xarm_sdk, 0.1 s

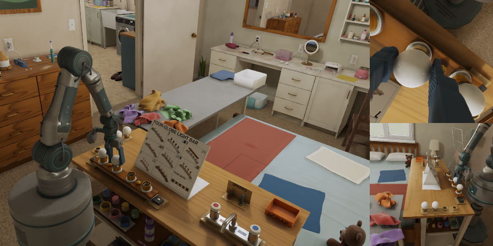R 360 25 907, 0 0 -100, -33 94 0, 53. Base. Camera -485 -1060 1863, 72 52 -46, 62 -78 7
arm.set_servo_cartesian([360.3, 24.7, 907.1, -179.8, -0.2, -160.8])
arm.set_gripper_position(501)
base.move(0.0, 0.0, 0.0)

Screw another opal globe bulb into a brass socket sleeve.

arm.set_servo_cartesian([375.7, 25.7, 904.8, -180.2, 0.2, -191.7])
arm.set_gripper_position(457)
